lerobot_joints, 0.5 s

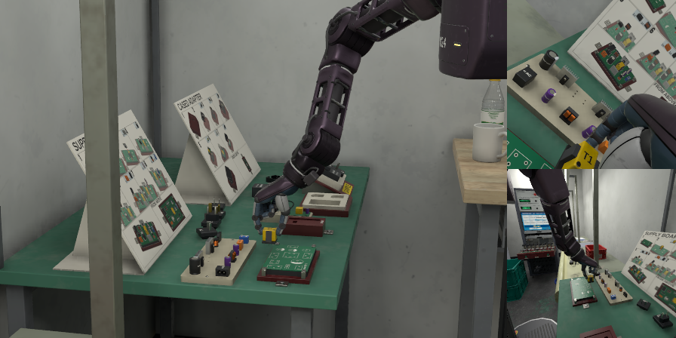R joints 45 67 -110 101 -11 -47 123, 351 -344 76, 1 -1 -100, 94 -34 1, 13, tips 13 21 104, 13 56 105, 5 38 53, -8 35 48, -18 35 43. Torso joints 870. Base. Camera 642 1290 579, -15 -96 -22, -99 15 1
{"j1.pos": 44.6, "j2.pos": 67.1, "j3.pos": -109.9, "j4.pos": 101.2, "j5.pos": -10.8, "j6.pos": -46.9, "j7.pos": 122.5, "grip.pos": 16, "thumb_x.pos": 12.8, "thumb_y.pos": 21.3, "thumb_z.pos": 104.3, "index_x.pos": 13.1, "index_y.pos": 55.9, "index_z.pos": 105.4, "middle_x.pos": 5.1, "middle_y.pos": 37.6, "middle_z.pos": 53.4, "ring_x.pos": -8.2, "ring_y.pos": 34.7, "ring_z.pos": 48.0, "little_x.pos": -18.3, "little_y.pos": 34.9, "little_z.pos": 43.0, "t1.pos": 869.9, "forward.pos": 0.0, "left.pos": 0.0, "turn_left.pos": 0.0}

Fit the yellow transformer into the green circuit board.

{"j1.pos": 38.1, "j2.pos": 66.7, "j3.pos": -110.7, "j4.pos": 102.5, "j5.pos": -18.9, "j6.pos": -51.2, "j7.pos": 129.9, "grip.pos": 0, "thumb_x.pos": 13.7, "thumb_y.pos": 33.2, "thumb_z.pos": 101.4, "index_x.pos": 14.8, "index_y.pos": 44.6, "index_z.pos": 102.5, "middle_x.pos": 5.1, "middle_y.pos": 37.8, "middle_z.pos": 53.1, "ring_x.pos": -8.2, "ring_y.pos": 35.0, "ring_z.pos": 47.7, "little_x.pos": -18.1, "little_y.pos": 35.1, "little_z.pos": 42.5, "t1.pos": 869.6, "forward.pos": 0.0, "left.pos": 0.0, "turn_left.pos": 0.0}
